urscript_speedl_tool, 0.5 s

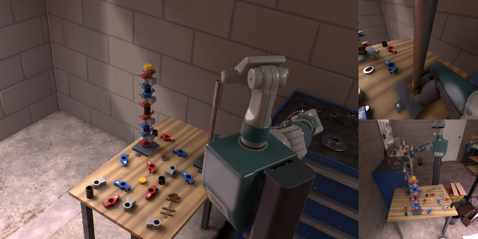R 219 1200 1441, -51 86 4, 7 -1 100, 25, tips 16 19 124, 15 72 126, 6 45 62, -10 43 55, -22 42 51. Base. Camera 1248, 4 57 82, 100 -6 0

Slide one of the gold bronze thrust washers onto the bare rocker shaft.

speedl(in_tool([0.003, 0.002, -0.028, 0.00, -0.01, 0.01]), a=5)
rq_move(151)
set_thumb([0.001, -0.022, 0.000])
set_index([0.000, 0.026, -0.002])
set_middle([0.000, -0.002, 0.010])
set_ring([0.000, -0.002, 0.007])
set_little([-0.001, -0.002, 0.006])
set_base([0.000, 0.000, 0.000])
